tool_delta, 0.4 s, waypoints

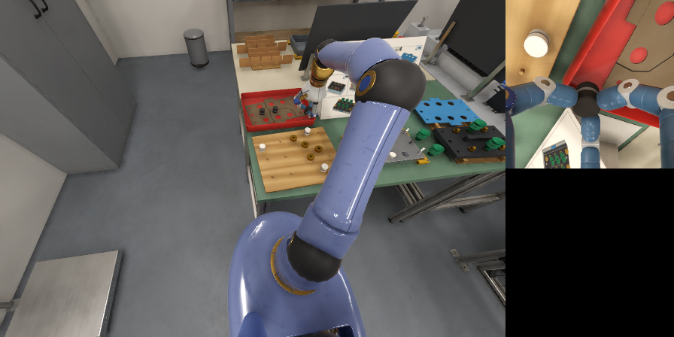R 228 543 639, 2 98 19, -15 -18 97, 19, tips 0 -20 132, 13 8 132, -14 9 132. Base. Head -9 57. Camera 634, 0 84 54, 100 0 0

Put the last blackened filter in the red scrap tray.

R544591530493500500485t500503498i496498497m506497497 B500500500 E500499
